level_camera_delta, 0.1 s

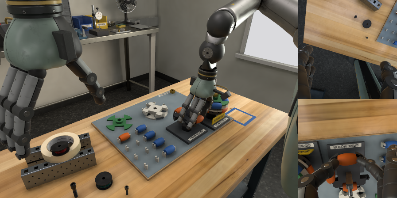R 184 401 602, -5 100 -3, -76 -6 -65, 33, tips 0 -25 144, 23 84 143, 0 26 147, -23 78 145. L -134 175 262, 0 100 0, 58 0 81, 126, tips 0 76 145, 23 -74 147, 0 -74 147, -23 -74 147. Base. Camera 513, 0 49 87, 100 0 0

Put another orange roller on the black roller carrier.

R500505500500500500485t500524491i500505497m500459479r500500500 L500500500 B500500500
